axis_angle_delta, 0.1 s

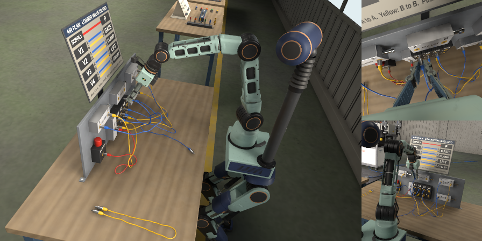R 601 63 250, 47 -2 -88, -1 -100 1, 12. Base. Camera 274 1144 955, 6 -81 -59, -98 -15 11

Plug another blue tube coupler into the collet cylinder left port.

position: 0.4 0.0 -0.2; rotation: -0.04 -0.84 0.54 0.4; gripper: 0.0
base: 0.0 0.0 0.0
